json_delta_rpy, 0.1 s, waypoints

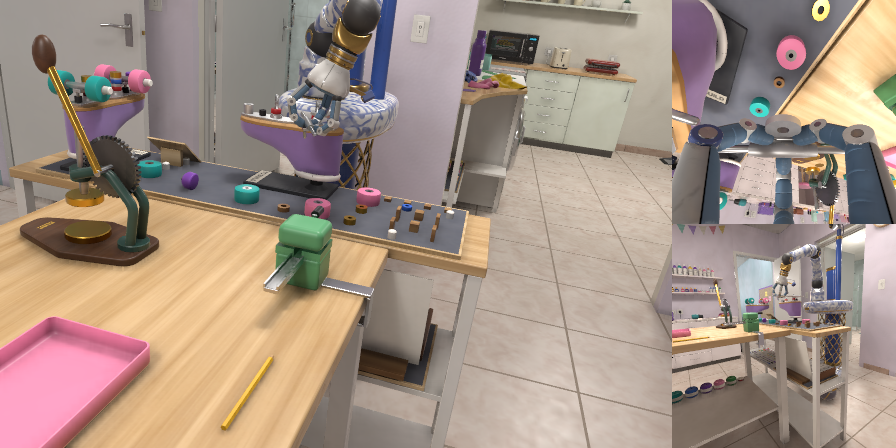R 597 169 984, 13 -32 -94, 99 6 12, 21, tips 0 -20 130, 16 9 131, -16 9 132. Base. Camera 1644 563 1246, -88 -26 -39, -32 94 10

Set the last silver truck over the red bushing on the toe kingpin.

{"arm": {"position": {"x": -11.3, "y": -27.5, "z": 14.9}, "rotation": {"roll": -1.2, "pitch": -0.5, "yaw": -5.2}, "grip": 0.05, "thumb": {"thumb_x": 0.0, "thumb_y": 8.1, "thumb_z": -4.2}, "index": {"index_x": -14.2, "index_y": -7.2, "index_z": -9.4}, "middle": {"middle_x": 16.4, "middle_y": -8.2, "middle_z": -13.5}}, "base": {"forward": 0.1, "left": -0.2, "turn_left": 0.0}}
